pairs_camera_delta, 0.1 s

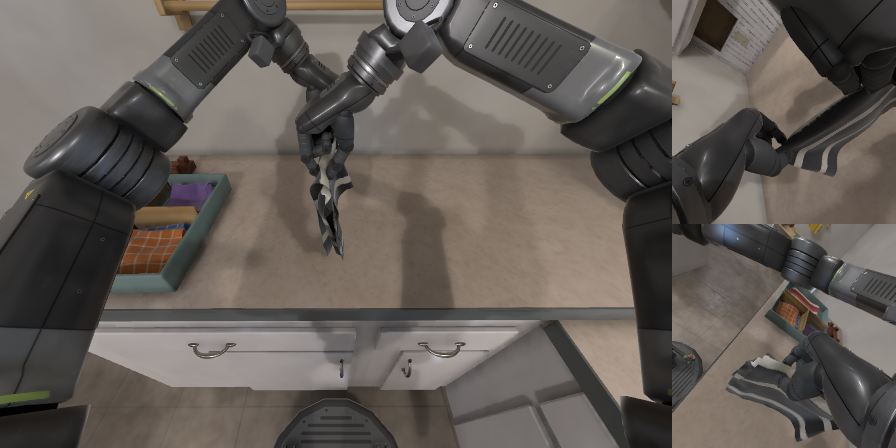R -16 -82 362, 0 72 69, -100 1 0, 0, tips 15 41 122, 16 55 124, 7 45 63, -10 43 56, -22 42 51. L -15 -198 484, -1 59 81, -100 0 -1, 0, tips 16 -41 123, 17 -56 124, 6 -45 63, -10 -43 56, -22 -41 51. Base. Head 0 42. Camera 435, 0 -72 -69

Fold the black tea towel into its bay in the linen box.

R: position x=-1 y=+0 z=+0 rotation rx=+0.0 ry=+0.1 rz=-0.1 thumb thumb_x=+2 thumb_y=+15 thumb_z=-6 index index_x=+2 index_y=-15 index_z=-7 middle middle_x=+0 middle_y=+0 middle_z=+0 ring ring_x=+0 ring_y=+0 ring_z=+0 little little_x=+1 little_y=-1 little_z=+1 | L: position x=-1 y=+0 z=+0 thumb thumb_x=+0 thumb_y=-15 thumb_z=-6 index index_x=+2 index_y=+15 index_z=-6 middle middle_x=+0 middle_y=+0 middle_z=+1 ring ring_x=-1 ring_y=+0 ring_z=+0 little little_x=+0 little_y=+0 little_z=+0 | base forward=+0 left=+54 turn_left=+0.1
